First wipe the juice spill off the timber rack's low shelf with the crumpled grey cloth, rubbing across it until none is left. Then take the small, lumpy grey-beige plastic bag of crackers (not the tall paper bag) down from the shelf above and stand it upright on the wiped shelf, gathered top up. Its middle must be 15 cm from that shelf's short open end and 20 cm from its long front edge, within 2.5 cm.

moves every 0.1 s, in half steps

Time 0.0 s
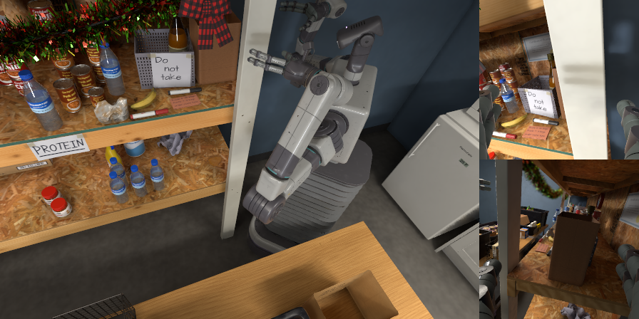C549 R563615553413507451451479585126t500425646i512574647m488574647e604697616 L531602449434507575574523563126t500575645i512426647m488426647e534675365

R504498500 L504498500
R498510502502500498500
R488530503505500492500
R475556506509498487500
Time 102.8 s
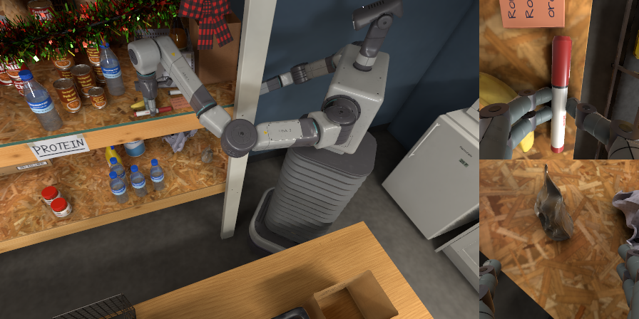C549 R495786544458582462413474541126t500425646i512574647m488574647e604704593 L433670454495600507537508408012t500515645i512485646m488486646e513647403

L504500502500500498500e497492508
Le497492506
hold
hold
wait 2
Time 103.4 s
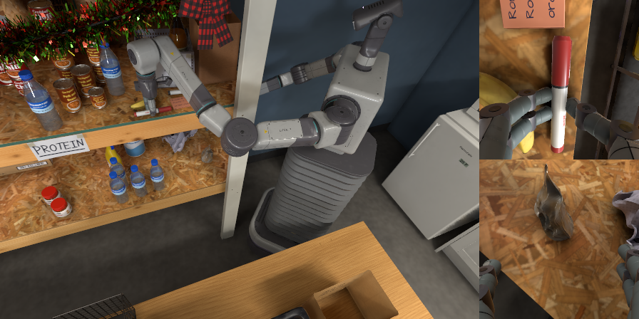C549 R495786544458582462413474541126t500425646i512574647m488574647e604704593 L433670454496600507537508408012t500515645i512485646m488486646e513646404

Lt500493497i500505498m500506498
Lt500498499i500502499m500502499
Lt500501500i500499500m500499500
L504498500t500501500i500499500m500499500
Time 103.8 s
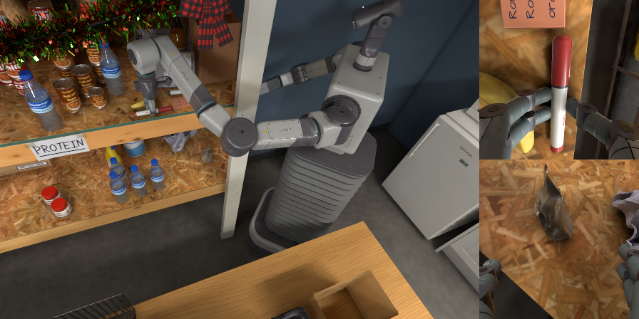C549 R495786544458582462413474541126t500425646i512574647m488574647e604704593 L433670454496600507537508408014t500515645i512484647m488485646e513646404

Lt500502500i500498500m500499500
L504498500t500503501i500498500m500498500
Lt500505501i500496500m500496500
Lt500506501i500497500
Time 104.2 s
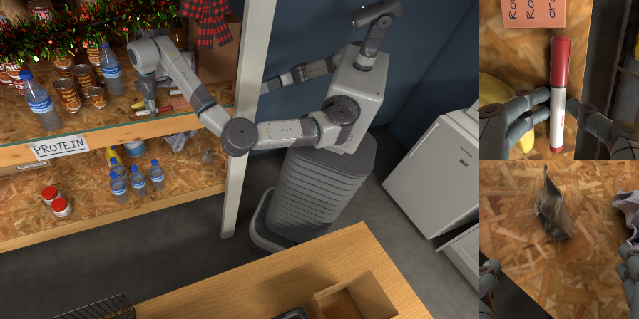C549 R495786544458582462413474541126t500425646i512574647m488574647e604704593 L433670454496600507537508408019t500517644i512481647m488481646e513646403

Lt500507501m500499500
hold
Lt500505501
hold
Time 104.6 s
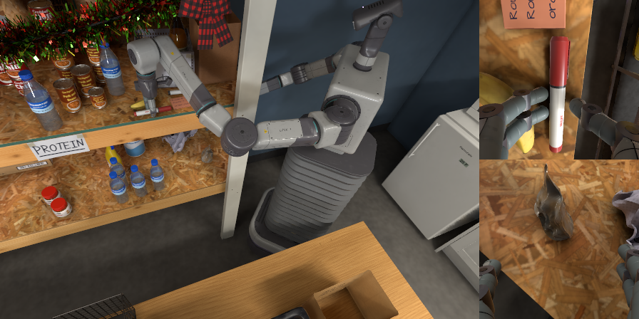C549 R495786544458582462413474541126t500425646i512574647m488574647e604704593 L433670455496600507537508408023t500520645i512480647m488481646e513646404

hold
hold
R510490501 L504486500502500502500
R516482503 L504476500506500505500
R524474506 L504468500507500507500t500501500
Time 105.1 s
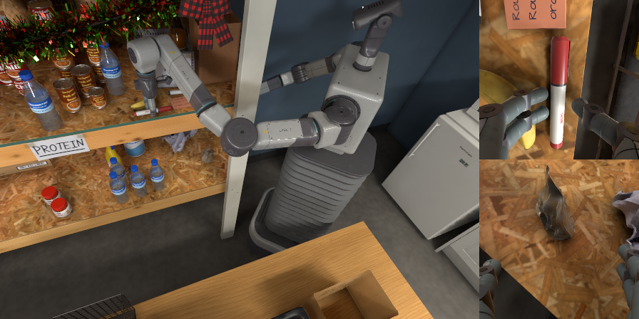C549 R496784544458583463413474541126t500425646i512574647m488574647e605704595 L433668455495600508537510408026t500523645i512480647m488481646e513646403

R528468506 L504468500507500507500t500499500i500499500m500499500
R534462507 L506474497507500507500
R537458509 L507480493511498509500m500498501
R539456508 L509486485515498511500
